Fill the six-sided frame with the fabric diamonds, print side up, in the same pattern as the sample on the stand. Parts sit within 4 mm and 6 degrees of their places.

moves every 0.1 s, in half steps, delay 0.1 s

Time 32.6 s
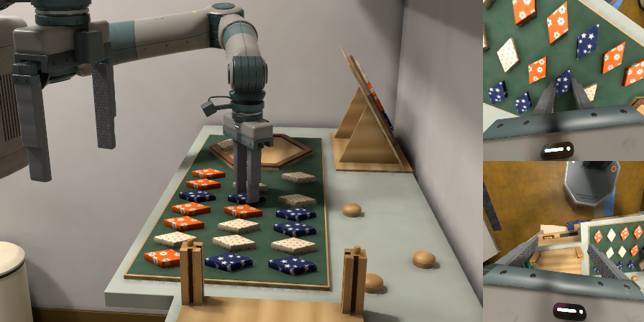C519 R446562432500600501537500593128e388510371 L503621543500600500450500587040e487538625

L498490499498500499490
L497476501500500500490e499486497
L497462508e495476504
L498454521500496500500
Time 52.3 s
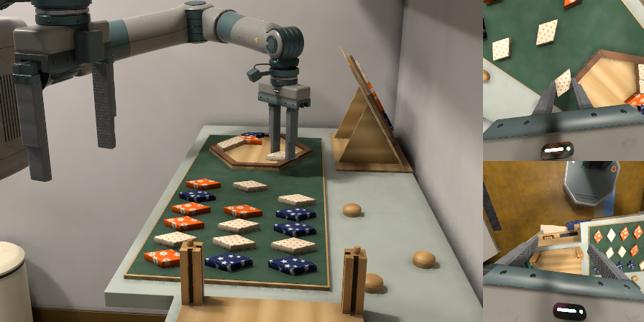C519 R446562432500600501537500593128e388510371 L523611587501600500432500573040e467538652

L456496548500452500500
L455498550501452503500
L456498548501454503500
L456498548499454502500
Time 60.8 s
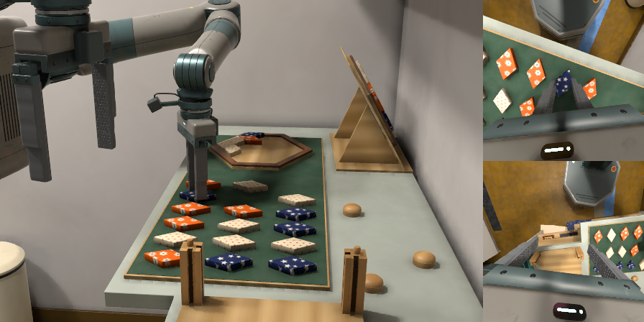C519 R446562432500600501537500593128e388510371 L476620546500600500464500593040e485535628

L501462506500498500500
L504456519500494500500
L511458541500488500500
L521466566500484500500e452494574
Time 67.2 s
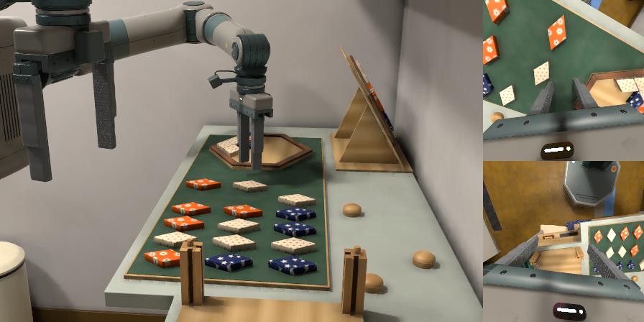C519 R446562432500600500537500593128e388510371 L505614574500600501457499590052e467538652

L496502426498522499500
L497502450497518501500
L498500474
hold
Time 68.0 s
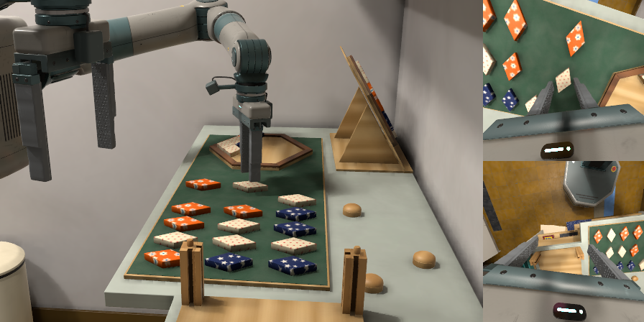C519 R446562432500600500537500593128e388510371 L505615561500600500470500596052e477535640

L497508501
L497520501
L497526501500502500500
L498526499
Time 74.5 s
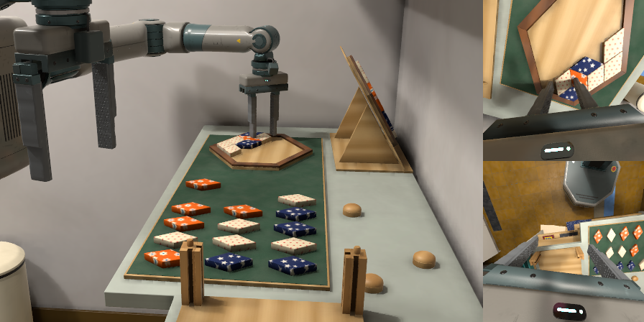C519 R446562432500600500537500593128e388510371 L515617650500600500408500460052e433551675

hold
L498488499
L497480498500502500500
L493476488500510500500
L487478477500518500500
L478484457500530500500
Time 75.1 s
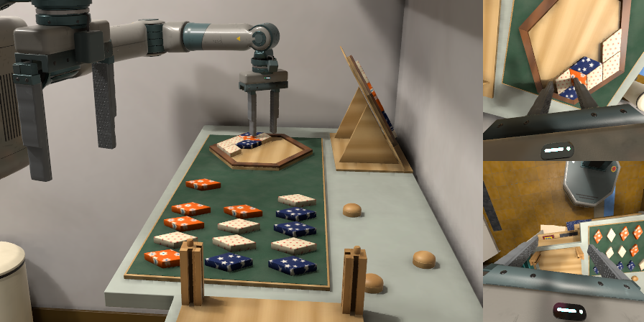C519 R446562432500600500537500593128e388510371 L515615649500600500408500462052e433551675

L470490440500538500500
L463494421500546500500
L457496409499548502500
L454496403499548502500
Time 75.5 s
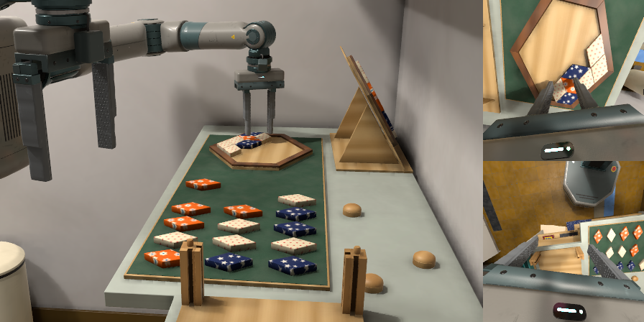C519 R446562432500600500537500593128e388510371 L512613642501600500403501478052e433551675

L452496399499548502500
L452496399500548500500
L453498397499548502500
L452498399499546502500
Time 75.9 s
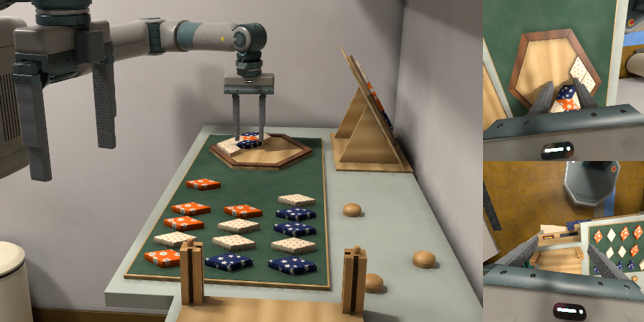C519 R446562432500600500537500593128e388510371 L504613624500600501400500509052e435550674

L453498397497546501500
L452498399497546501500
L452498399497548501500
Re502500501 L452498399499548502500e558480466
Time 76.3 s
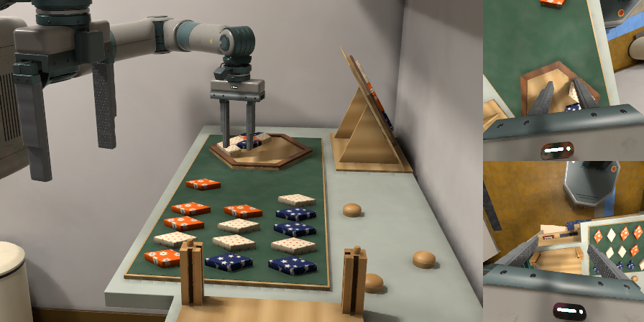C519 R446562432500600500537500593128e388510371 L496613606500600500407500536052e441549671

L452498399500548500500
L453498400500548500500
L452500399500548500500
L452502399499548502500
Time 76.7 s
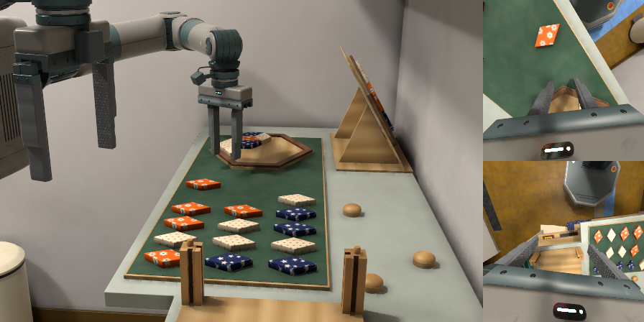C519 R446562432500600500537500593128e388510371 L489613589501600501421500561052e451545665

L453504400499548502500e579474435
L457504409499546502500
L462504423499546502500
L472504441497540501500
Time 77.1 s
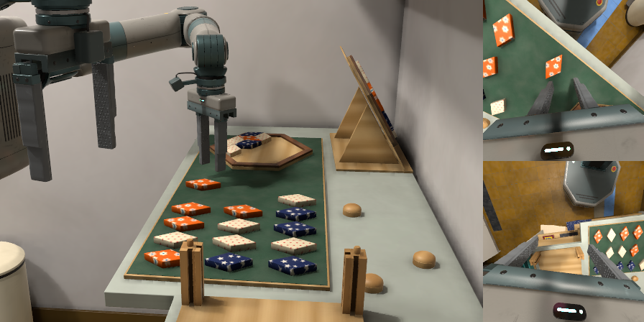C519 R446562432500600500537500593128e388510371 L482614573500600501441500580052e464541655

L479502460497530501500
L488502478497518501500
hold
L497498498
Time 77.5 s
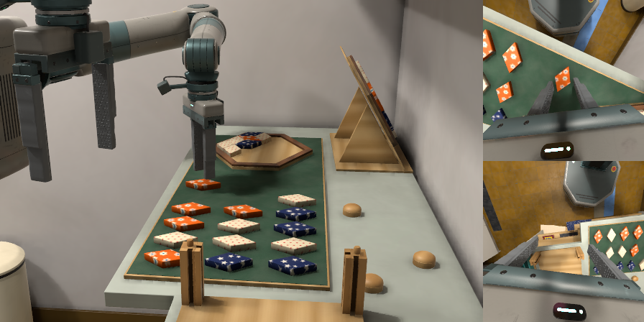C519 R446562432500600500537500593128e388510371 L478615564500600500457500591052e471540648

hold
hold
L497508501
L497520498500502500500
L496528499
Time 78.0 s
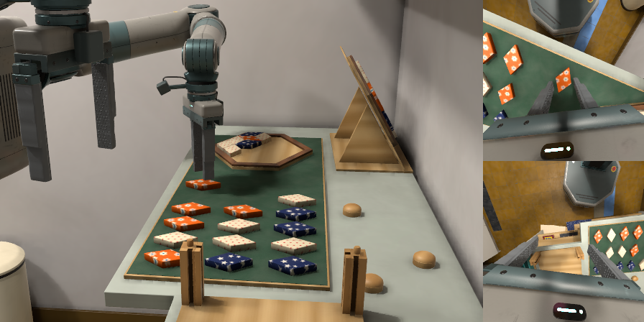C519 R446562432500600501537500593128e388510371 L478616564500600499459500591052e471540648

L497526498
L498518499
L498508499
L498502499501500498500
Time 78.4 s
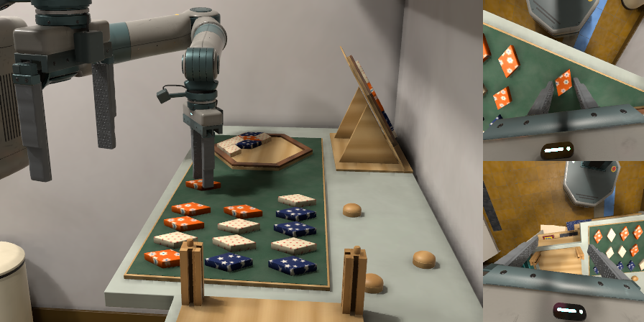C519 R446562432500600501537500593128e388510371 L478620564500600500459500591052e472542648

L497500501
hold
hold
L497498501500500500460
L497498501500500500460
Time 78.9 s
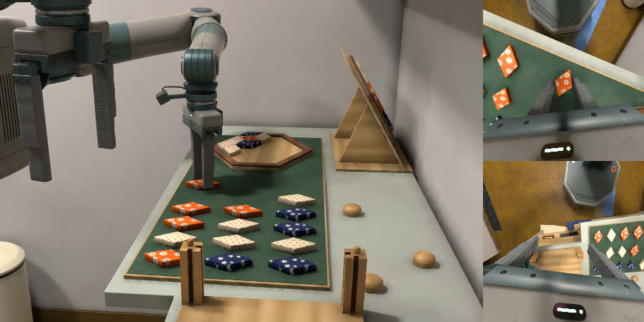C519 R446562432500600501537500593128e388510371 L478620564500600500459500591052e472542648

L498498499500500500460
L498498499500500500490
L498496499500500500490
L497484501500500500490
L499470502
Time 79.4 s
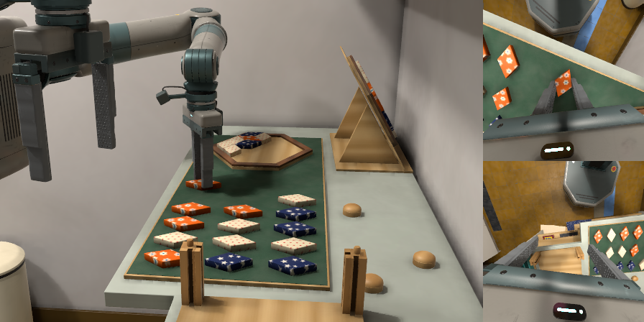C519 R446562432500600501537500593128e388510371 L478620564500600500459500591040e472542647

L504458512500504500500
L511454527500510500500
L520460549500518500500e458492542
L529470572500522500500e441502557
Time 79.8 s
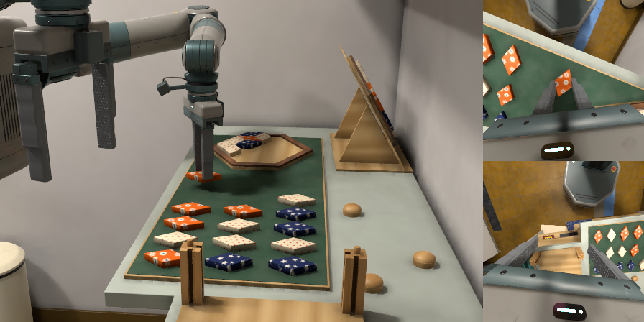C519 R446562432500600501537500593128e388510371 L478615565500600500461500592040e470541650

L541482594500524500500e426516569
L546490609500524500500e418526570
L550496617503526499500
L551498620503526499500
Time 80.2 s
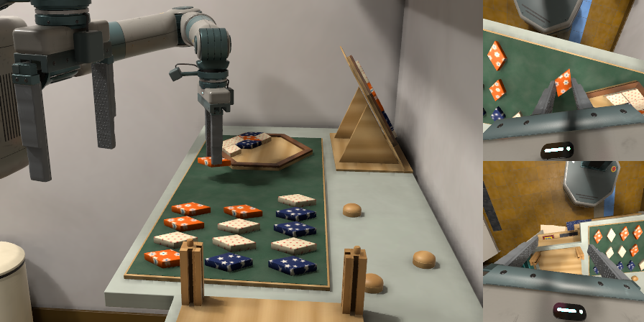C519 R446562432500600501537500593128e388510371 L484611579500600499474501597040e458543660

L552500618503526499500
L552500618501526498500
L553502619501526498500
L552504618502526497500
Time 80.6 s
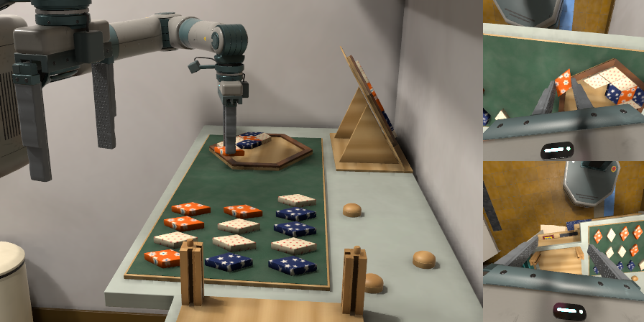C519 R446562432500600501537500593128e388509371 L493611599499600499489501599040e445547669

L547504607502524497500
L539504593502524497500e472514513
L529502569503522499500e484512506
L520502546503518499500
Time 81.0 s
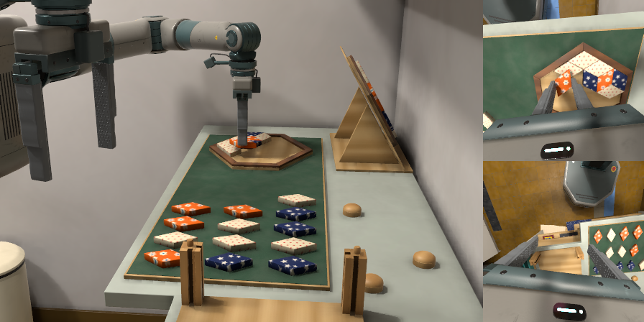C519 R446562432500600500537500593128e388509371 L501612618500600499504501600040e436549673

L511500524
hold
L501498503
hold
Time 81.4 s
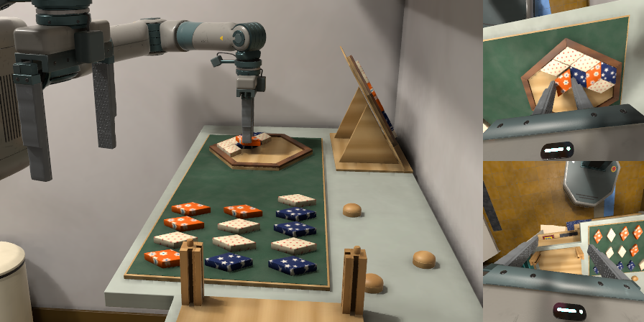C519 R446562432500600500537500593128e388510371 L504613624500600500512500599040e435550674

hold
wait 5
L497504498
L498512496500502500500
L498516496
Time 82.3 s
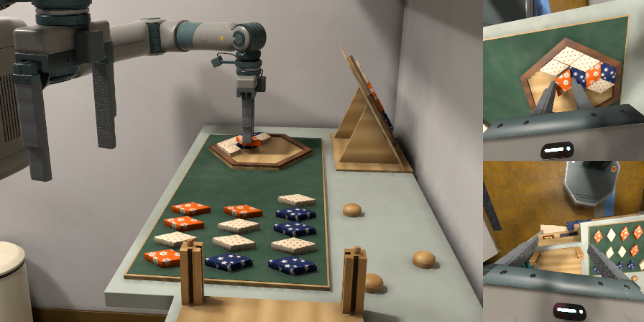C519 R446562432500600500537500593128e388510371 L504613625500600500512500599040e435550674

L498516499
L494510501
L491506503
L491502503
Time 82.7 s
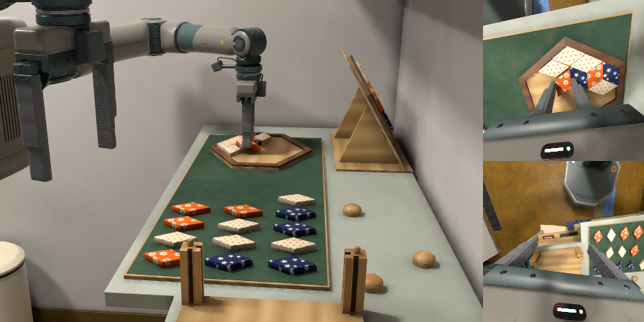C519 R446562432500600500537500593128e388510371 L504616624500600500512500599040e435551674

L492502502
L496504499
hold
hold
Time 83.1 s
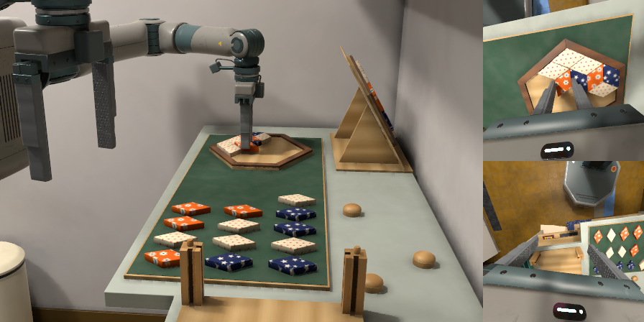C519 R446562432500600500537500593128e388510371 L503617625500600500512500599040e434551674

L498498499500500500512
hold
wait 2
L498496499
L498488499
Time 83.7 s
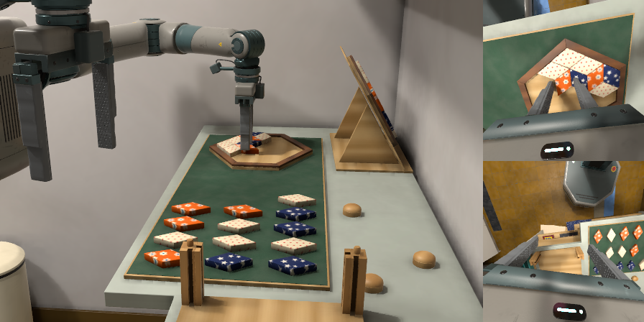C519 R446562432500600500537500593128e388510371 L503617625500600500512500599052e434551674

L499478497
L500476486498496499500
L504480469500492500500
L510486442500486500500
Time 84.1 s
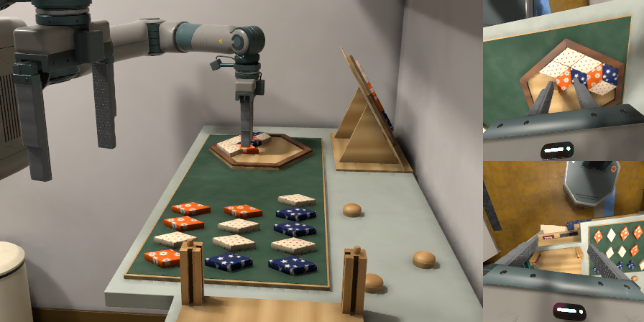C519 R446562432500600500537500593128e388510371 L503614624500600500511500599052e434551674

L516490417500484500500
Re503502499 L523494393500480500500e582472456
L525496378500480500500
L526496369501480498500
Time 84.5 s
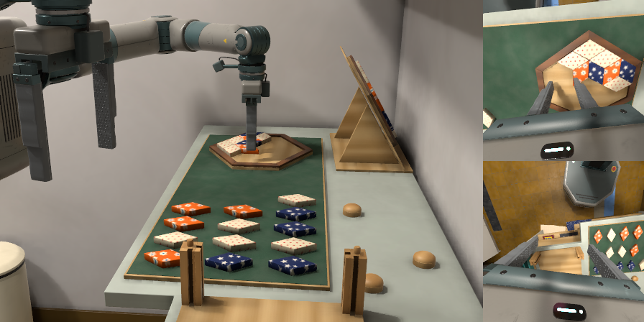C519 R446562432500600500537500593128e388510371 L506614613500600500503500600052e443548670

L525496363501480498500
L525498363498480499500
L528496363498480499500
L527498364498480499500
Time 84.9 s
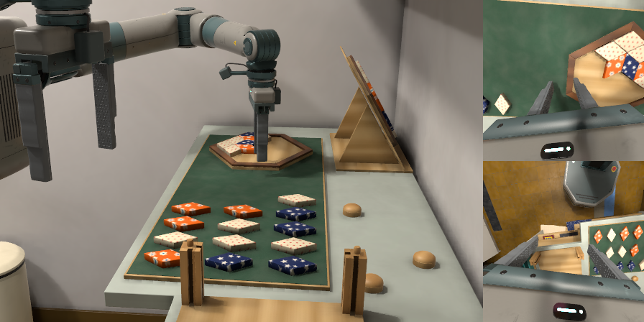C519 R446562432500600500537500593128e388510371 L512613587500600501490499599052e461542658

L527496364498480499500e590476399
L527498364498480499500e586476391
L527496364498480499500e580480390
L528498363498480499500e575484382
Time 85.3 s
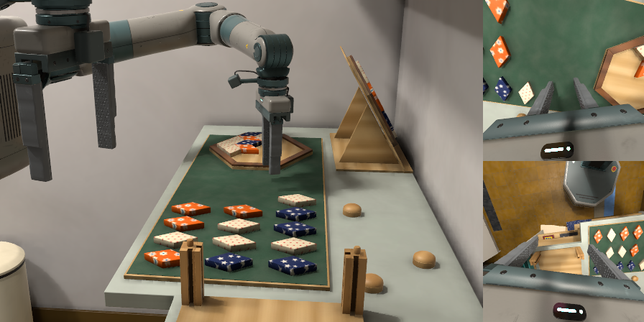C519 R446562432500600500537500593128e388510371 L517613565500600501478499598052e476538642

L527500364498480499500e569486378
L527504364498480499500
L526504366498480499500
L524504379498480499500
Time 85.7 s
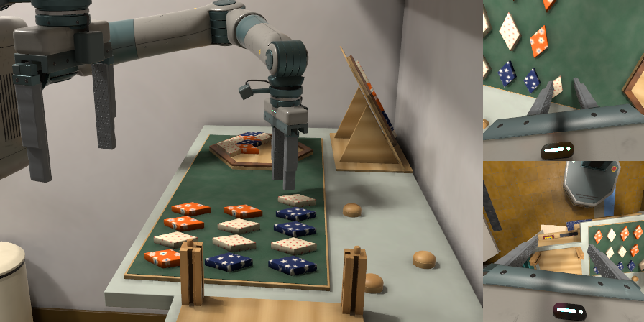C519 R446563432500600500537500593128e388510371 L523614542500600500466499594052e489536622

L522504394498480499500
L516504422498484499500
L509504446498488499500
L504500472499492497500
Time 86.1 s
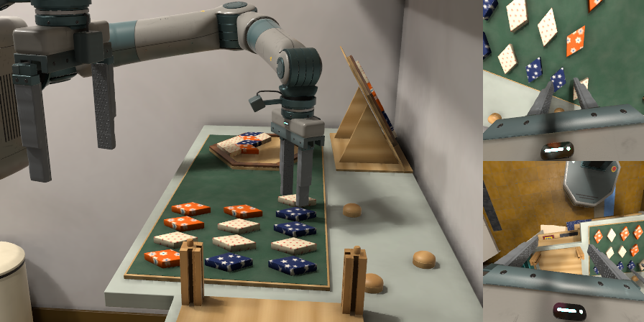C519 R446562432500600501537500593128e388510371 L527615525499600500456499590052e496536604

hold
hold
hold
hold
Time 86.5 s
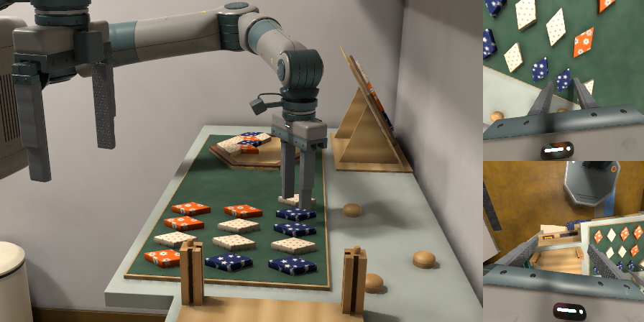C519 R446562432500600501537500593128e388510371 L527615522500600500454500589052e496536601

hold
L499498502
L501498503
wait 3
L499510502
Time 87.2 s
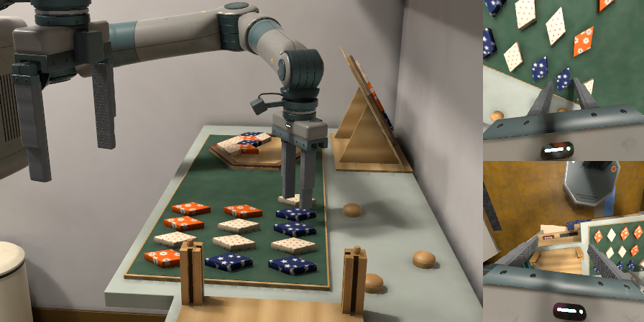C519 R446562432500600501537500593128e388510371 L527615523500600500454500589052e496536601

L499520502500498500500
L499528502
L499526502
L499518502
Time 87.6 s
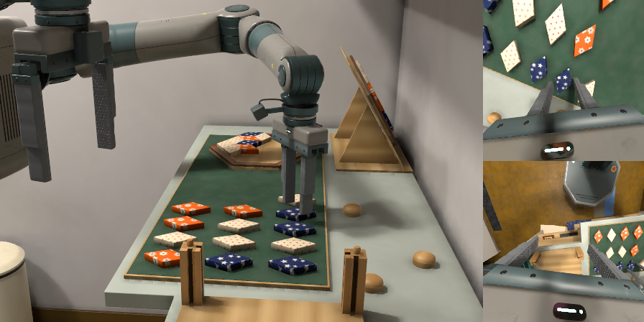C519 R446562432500600501537500593128e388510371 L528618523500600500453500588052e497537601

hold
L499502502
hold
L497500501500500500460
L498498499500500500460
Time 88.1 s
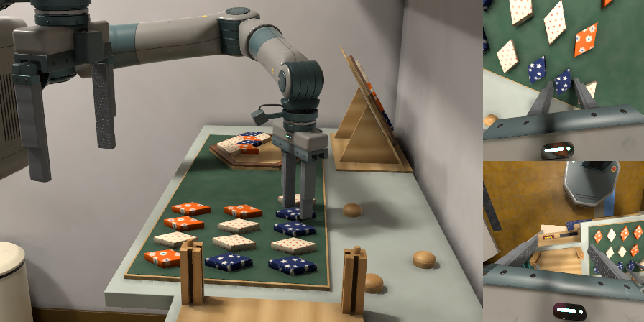C519 R446562432500600501537500593128e388510371 L528620523500600500453500588052e497539601

L498498499500500500460
L497498501500500500490
L497490501500500500490
L499476502500500500490
L497462508500498500500
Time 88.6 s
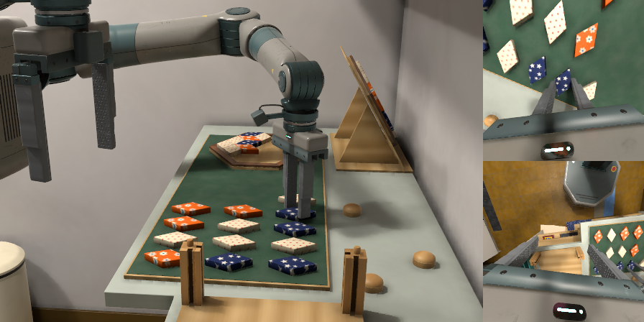C519 R446562432500600501537500593128e388510371 L528620523500600500453500588040e497539601

L493454522500496500500e492476519
L486456543500492500500e486474539
L481466569500488500500
L475476596499484502500
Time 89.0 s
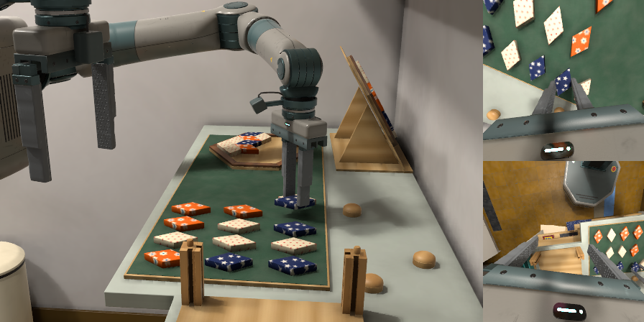C519 R446562432500600501537500593128e388510371 L527614525500600500451500587040e496535604

L468488618499484502500
L465492630500482500500
L461496635502484501500
L463498636502482501500
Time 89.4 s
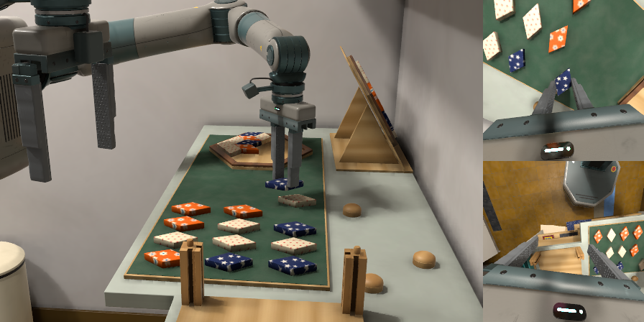C519 R446562432500600501537500593128e388510371 L522611543501600499444501583040e489535622

L463498636502484501500e430510610
L463498636502484501500
L461498635502484501500
L461498635502484501500
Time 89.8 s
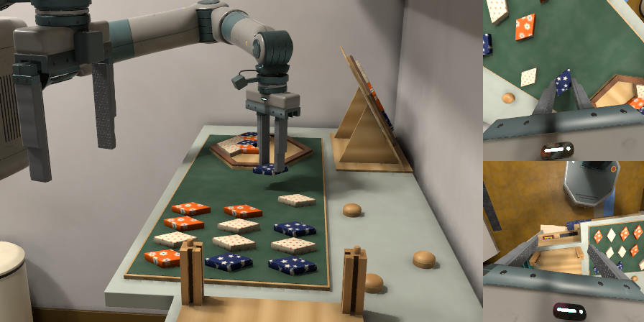C519 R446563432500600501537500593128e388510371 L516611566501600500436501577040e476537642

L461500635502484501500
L461500635502484501500
L461502635500482500500
L464504627500482500500
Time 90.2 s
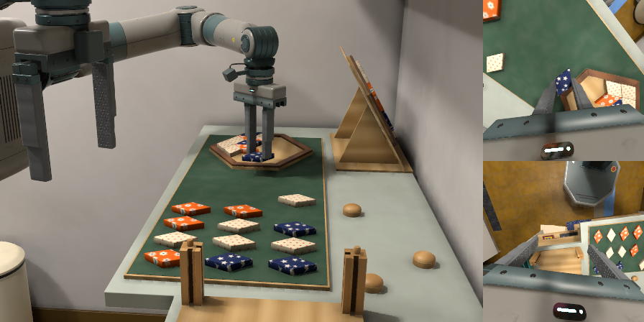C519 R446562432500600501537500593128e388510371 L509611589500600500429500570040e460542659

L467506615502482501500
L474504591502486501500
L480504566502488501500
L486502539
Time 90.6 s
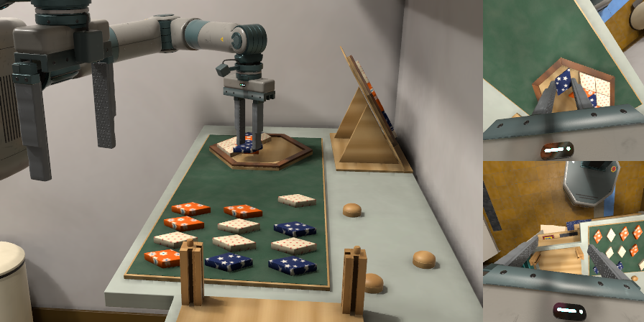C519 R446562432500600501537500593128e388510371 L504612607500600499423501563040e444548670

L492500519
hold
hold
hold
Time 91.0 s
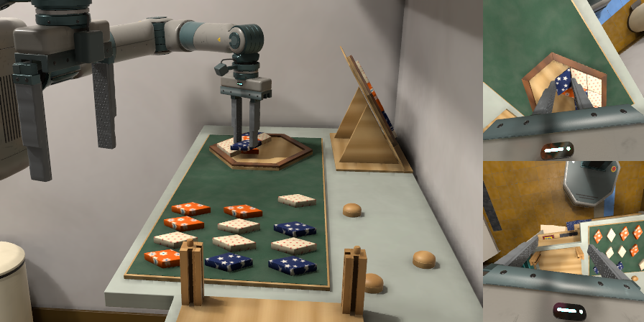C519 R446562432500600500537500593128e388510371 L502613614500600500420500560040e440550672

hold
hold
L497496498
L498496496
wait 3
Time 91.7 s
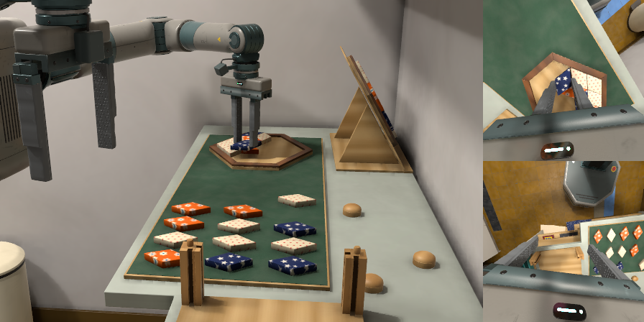C519 R446562432500600500537500593128e388510371 L502613614500600500420500560040e440549672

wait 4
L497506501
L498514503
L498518503500498500500
L499514502
L498508503
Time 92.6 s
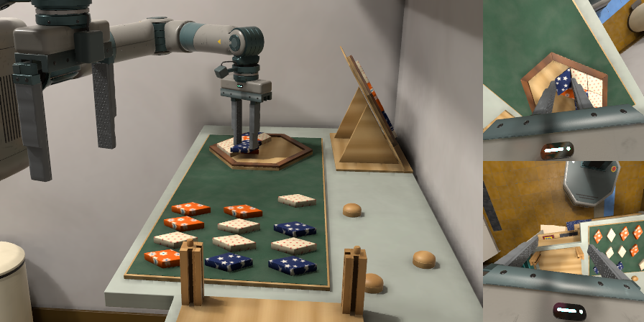C519 R446562432500600500537500593128e388510371 L502615614500600500420500560040e440550672

L498504503501500498500
L498504503
L497504501
L497504501
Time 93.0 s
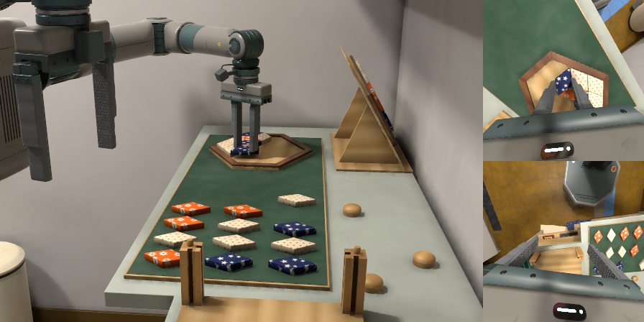C519 R446562432500600500537500593128e388510371 L502616615500600500420500560040e439550672

hold
L498500499
L497498498500500500512
hold
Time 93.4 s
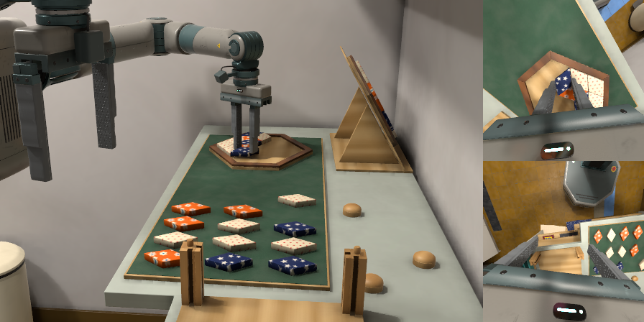C519 R446562432500600500537500593128e388510371 L502617615500600500420500560040e439550672

hold
L498498499
L498496499
L498488499
L497480498
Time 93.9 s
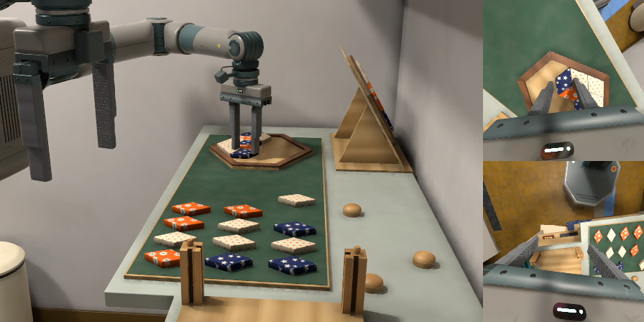C519 R446562432500600500537500593128e388510371 L502617615500600500420500560052e439550672

L497476486500504500500
L495480471500510500500
L496486445500516500500
L495490420500520500500e554476469
